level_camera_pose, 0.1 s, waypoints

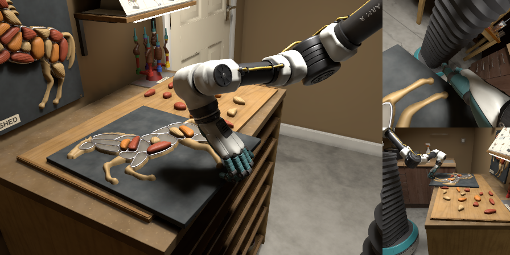R 63 450 623, -18 98 11, 84 20 -50, 0, tips 64 96 80, 23 81 105, 5 83 111, -13 80 106, -31 68 91. Base. Camera 471, -1 47 88, 100 1 0
R516613406482598511584520450000t500500500i500500500m500500500r500500500l500500500 B500500500

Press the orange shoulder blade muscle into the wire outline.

R515612407482598511584521450000i500492498m500501501r501492497l500499499
